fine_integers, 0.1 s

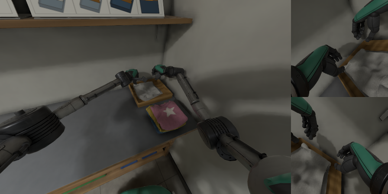R 770 -187 905, 45 15 -88, 84 27 47, 25, tips 15 27 124, 21 67 125, 4 67 125, -13 68 122, -28 69 109. L 739 -45 898, 43 -19 -88, -86 22 -47, 26, tips 15 -27 124, 21 -67 125, 4 -67 125, -12 -68 122, -28 -69 109. Base. Head -9 34. Camera 151 -13 1281, 72 -12 -68, -15 -99 2
76965,-18659,90516,16532,22597,5740,2531,1505,2674,12420,2082,6680,12485,413,6731,12522,-1282,6752,12193,-2777,6938,10936,73882,-4471,89844,-17202,22582,-6196,2557,1507,-2666,12407,2135,-6728,12515,417,-6717,12518,-1239,-6752,12178,-2766,-6923,10874,0,0,0,-1510,5996

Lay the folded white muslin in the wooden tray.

76998,-18639,90522,16524,22600,5744,2014,1505,3174,12420,2082,6280,12485,413,6231,12522,-1282,6152,12192,-2777,6438,10936,73898,-4574,89893,-17196,22592,-6193,2063,1507,-3066,12407,2135,-6228,12515,417,-6217,12518,-1239,-6252,12178,-2766,-6423,10874,7,-7,-4,-1535,5996
